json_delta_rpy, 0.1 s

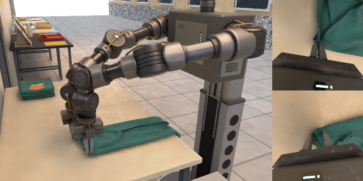R 636 -70 16, -5 0 -100, -100 3 5, 33. L 629 75 25, 0 0 -100, -100 3 0, 4. Base. Camera 825 864 583, -42 -83 -36, -90 44 1

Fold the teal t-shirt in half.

{"right": {"position": {"x": -2.3, "y": 0.0, "z": 0.3}, "grip": 0.12}, "left": {"grip": 0.00}}
